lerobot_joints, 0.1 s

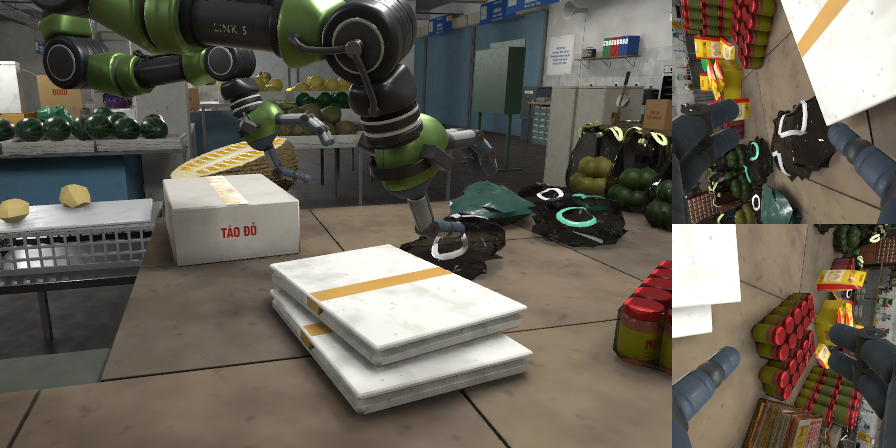R joints 34 36 47 18 -73 -63, 712 -481 252, 78 37 -50, 45 21 87, 65, tips 0 -41 145, 12 40 147, -12 40 147. L joints -32 10 86 -1 -76 2, 601 -95 251, 75 -43 -50, -43 25 -87, 65, tips 0 42 145, 12 -41 147, -12 -41 147. Torso joints 745. Camera 416 -1054 380, 22 94 -25, 97 -23 0
{"right_j1.pos": 33.9, "right_j2.pos": 36.1, "right_j3.pos": 46.7, "right_j4.pos": 18.1, "right_j5.pos": -73.1, "right_j6.pos": -62.9, "right_grip.pos": 51, "right_thumb_x.pos": 0.0, "right_thumb_y.pos": -41.5, "right_thumb_z.pos": 145.4, "right_index_x.pos": 11.5, "right_index_y.pos": 40.2, "right_index_z.pos": 146.7, "right_middle_x.pos": -11.5, "right_middle_y.pos": 40.2, "right_middle_z.pos": 146.7, "left_j1.pos": -31.8, "left_j2.pos": 10.2, "left_j3.pos": 86.0, "left_j4.pos": -0.9, "left_j5.pos": -76.0, "left_j6.pos": 2.2, "left_grip.pos": 52, "left_thumb_x.pos": 0.0, "left_thumb_y.pos": 41.7, "left_thumb_z.pos": 145.1, "left_index_x.pos": 11.5, "left_index_y.pos": -40.5, "left_index_z.pos": 146.6, "left_middle_x.pos": -11.5, "left_middle_y.pos": -40.5, "left_middle_z.pos": 146.6, "t1.pos": 745.2}

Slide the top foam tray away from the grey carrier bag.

{"right_j1.pos": 33.9, "right_j2.pos": 36.1, "right_j3.pos": 46.6, "right_j4.pos": 18.1, "right_j5.pos": -73.0, "right_j6.pos": -62.9, "right_grip.pos": 52, "right_thumb_x.pos": 0.0, "right_thumb_y.pos": -41.8, "right_thumb_z.pos": 145.5, "right_index_x.pos": 11.5, "right_index_y.pos": 40.6, "right_index_z.pos": 146.8, "right_middle_x.pos": -11.5, "right_middle_y.pos": 40.6, "right_middle_z.pos": 146.8, "left_j1.pos": -31.8, "left_j2.pos": 10.2, "left_j3.pos": 86.0, "left_j4.pos": -0.9, "left_j5.pos": -76.0, "left_j6.pos": 2.1, "left_grip.pos": 52, "left_thumb_x.pos": 0.0, "left_thumb_y.pos": 42.0, "left_thumb_z.pos": 145.2, "left_index_x.pos": 11.5, "left_index_y.pos": -40.0, "left_index_z.pos": 147.0, "left_middle_x.pos": -11.5, "left_middle_y.pos": -40.0, "left_middle_z.pos": 147.0, "t1.pos": 719.7}
